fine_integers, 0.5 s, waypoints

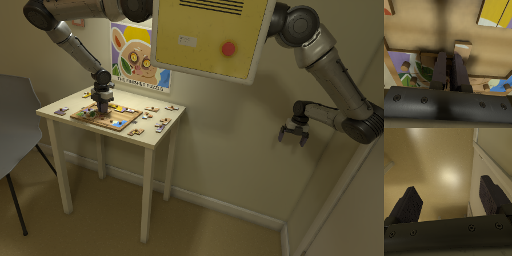R 325 -442 807, 0 0 -100, 0 -100 0, 94. L 236 503 793, 0 0 -100, -16 -99 0, 10. Base. Camera -719 -86 1340, 87 11 -49, 21 -97 14
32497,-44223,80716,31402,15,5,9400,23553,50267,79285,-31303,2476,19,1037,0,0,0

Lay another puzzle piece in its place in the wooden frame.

32510,-44189,80720,31399,15,8,9400,23387,50376,78680,-31310,2327,18,0,22,-10,-10
